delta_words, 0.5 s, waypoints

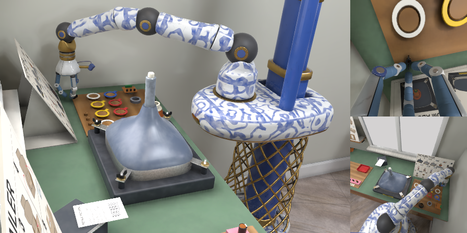R -371 690 1478, 1 100 0, -36 0 -93, 15, tips 0 -15 147, 13 8 147, -14 8 147. Base. Camera 711, 4 46 89, 100 -8 0

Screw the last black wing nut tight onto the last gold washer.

R down 4 tipaway 0 close 15t500509500i490495499m509495500 B500500500
